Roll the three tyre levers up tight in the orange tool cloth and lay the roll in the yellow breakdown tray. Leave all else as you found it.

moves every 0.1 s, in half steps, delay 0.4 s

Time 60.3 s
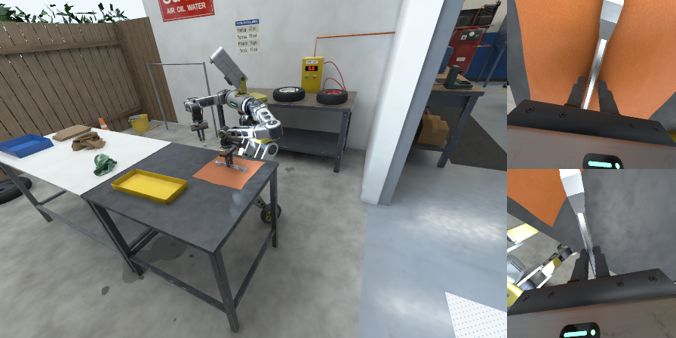C533 R401648580500600500407500463012e374604646 L451668532500600500454500411026e519607511

L508472419
L509476411
L510478408
L507476408
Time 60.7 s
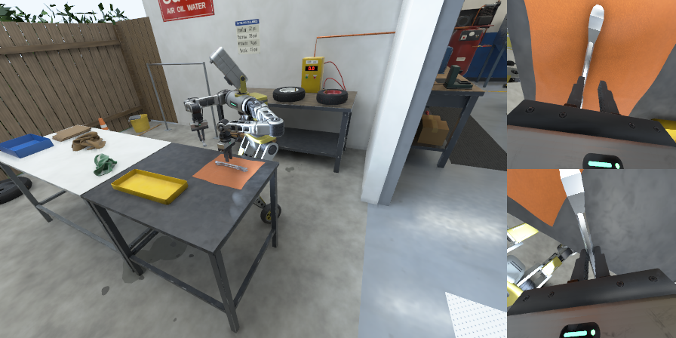C533 R401648580500600500407500463012e374604646 L452657524500600500454500411026e523604512

L507476408
L507478412
L507484432
L504490453
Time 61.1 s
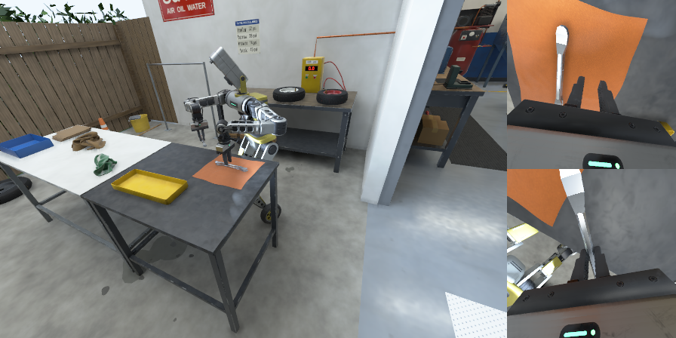C533 R401648580500600500407500463012e374604646 L453652504500600501454501411026e525603513

L503494476
hold
hold
hold
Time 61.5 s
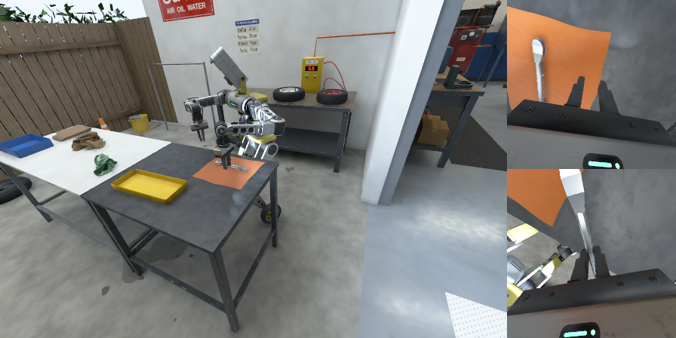C533 R401648580500600500407500463012e374604646 L455648489500600501454501411026e522603512

B500500503
L500500500 B501500511
B502500523
L502500499 B502500536
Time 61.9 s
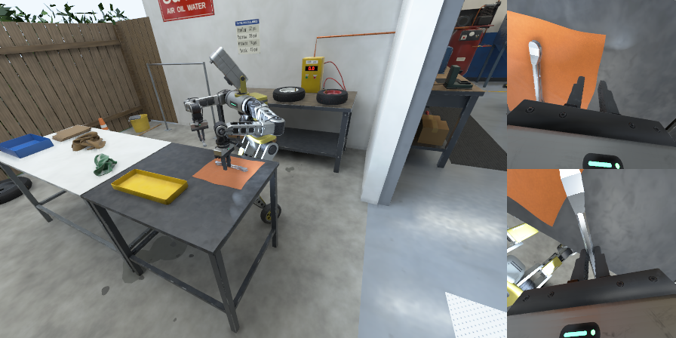C533 R401648580500600500407500463012e374604646 L455648488500600500454500411026e522603512

B503500547
R502498499500498500500 L503500501 B504500556
B505500563
B505501570
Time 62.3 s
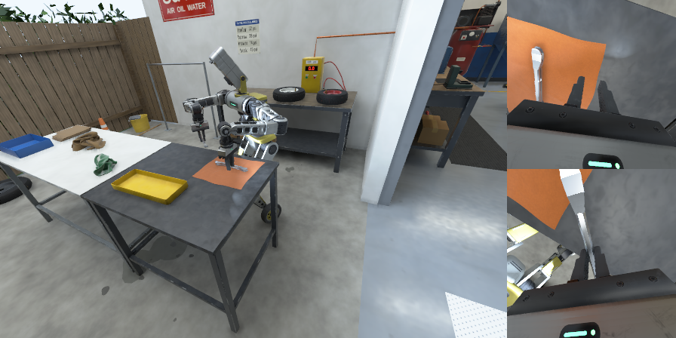C533 R406648574500600500410500455012e373604639 L467648486500600500462500408026e530603514

L503500501 B505501574
B505500576
B505500575
R500500500 B505500573
